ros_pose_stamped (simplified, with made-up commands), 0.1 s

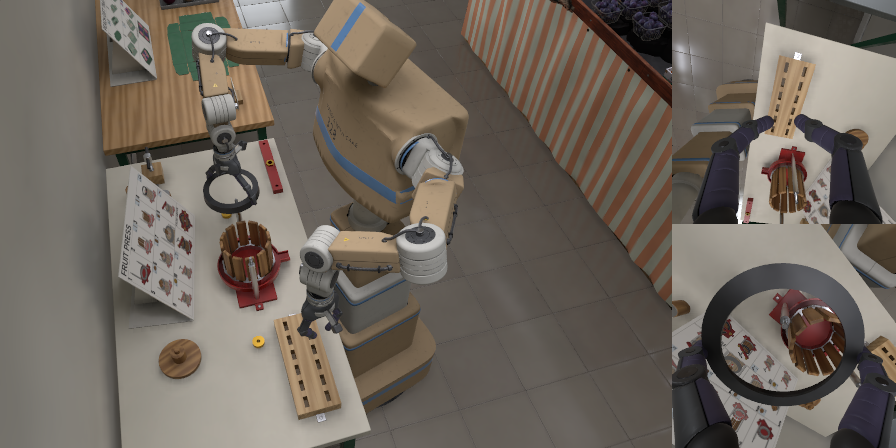R 358 -213 266, 0 -1 -100, -41 91 -1, 126, tips 0 -88 137, 0 86 138. L 377 352 311, 0 0 -100, 100 1 0, 24, tips 0 20 146, 0 -20 147. Base. Camera 713 953 1537, -34 -54 -77, -86 52 1
right_pose: {position: {x: 0.3584, y: -0.2134, z: 0.2661}, orientation: {x: 0.211, y: -0.977, z: 0.004, w: 0.001}}
right_gripper: {position: 0.1261}
right_thumb: {thumb_x: 0.0000, thumb_y: -0.0882, thumb_z: 0.1369}
right_index: {index_x: 0.0000, index_y: 0.0859, index_z: 0.1383}
left_pose: {position: {x: 0.3773, y: 0.3519, z: 0.3107}, orientation: {x: -0.704, y: -0.711, z: 0.000, w: 0.001}}
left_gripper: {position: 0.0235}
left_thumb: {thumb_x: 0.0000, thumb_y: 0.0203, thumb_z: 0.1457}
left_index: {index_x: 0.0000, index_y: -0.0198, index_z: 0.1466}
base: {forward: 0.0000, left: 0.0000, turn_left: 0.000}

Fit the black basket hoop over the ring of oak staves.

right_pose: {position: {x: 0.3695, y: -0.1585, z: 0.2676}, orientation: {x: 0.237, y: -0.971, z: -0.001, w: 0.000}}
right_thumb: {thumb_x: 0.0000, thumb_y: -0.0559, thumb_z: 0.1473}
right_index: {index_x: 0.0000, index_y: 0.0339, index_z: 0.1493}
left_pose: {position: {x: 0.3774, y: 0.3523, z: 0.3109}, orientation: {x: -0.704, y: -0.710, z: 0.000, w: 0.001}}
left_gripper: {position: 0.0239}
left_index: {index_x: 0.0000, index_y: -0.0204, index_z: 0.1465}
base: {forward: 0.0000, left: 0.0002, turn_left: 0.001}
